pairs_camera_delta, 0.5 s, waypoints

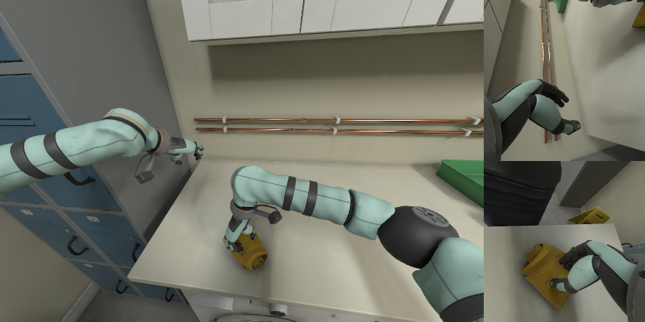R 12 228 455, 39 66 64, -81 58 -11, 31, tips 13 19 105, 18 62 105, 3 62 105. L -162 -5 490, -18 39 90, -88 34 -33, 39, tips 12 -13 105, 18 -65 105, 3 -65 106. Base. Head 15 24. Camera 481, -4 -84 -54

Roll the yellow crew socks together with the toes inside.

R: position x=+8 y=-4 z=+4 rotation rx=-2.5 ry=-2.5 rz=+4.0 grip=+21 thumb thumb_x=+0 thumb_y=-11 thumb_z=+0 index index_x=+0 index_y=+15 index_z=-1 middle middle_x=+0 middle_y=+14 middle_z=-1 | L: position x=+0 y=+0 z=+0 grip=+1 thumb thumb_x=+0 thumb_y=+0 thumb_z=+0 index index_x=+0 index_y=+1 index_z=+0 middle middle_x=+0 middle_y=+0 middle_z=+0 | base forward=+0 left=+0 turn_left=+0.0 | head pan=+0.0 tilt=+0.1
